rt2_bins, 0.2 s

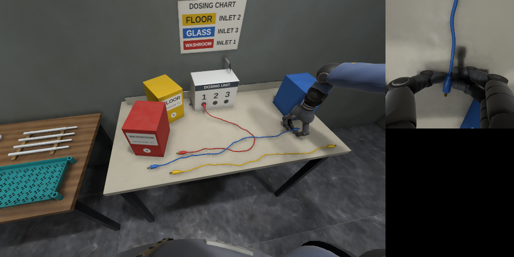R 728 -579 2, 0 -2 -100, 93 36 -1, 12, tips 0 -20 159, 15 14 160, -15 14 160. Base. Head 0 48. Camera 134 -7 688, 66 1 -75, 1 -100 -1

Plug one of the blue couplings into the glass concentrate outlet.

0 128 128 128 128 128 128 234 128 128 128 128 127 128 128 128 128 128 128 128 128 128
